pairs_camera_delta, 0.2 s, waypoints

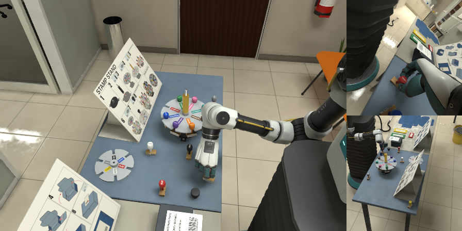R 135 204 961, 1 70 71, -19 70 -69, 17, tips 15 31 124, 24 65 125, 6 62 125, -10 40 65, -21 39 59. Base. Camera 888, -1 -71 -71

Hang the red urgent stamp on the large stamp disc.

position x=-3 y=-12 z=-8 rotation rx=+0.0 ry=+0.3 rz=+0.4 grip=-15 thumb thumb_x=+1 thumb_y=+15 thumb_z=-5 index index_x=-1 index_y=-7 index_z=-2 middle middle_x=-1 middle_y=-7 middle_z=-3 ring ring_x=+0 ring_y=+0 ring_z=-2 little little_x=+0 little_y=+0 little_z=-1 | base forward=+0 left=+0 turn_left=+0.0
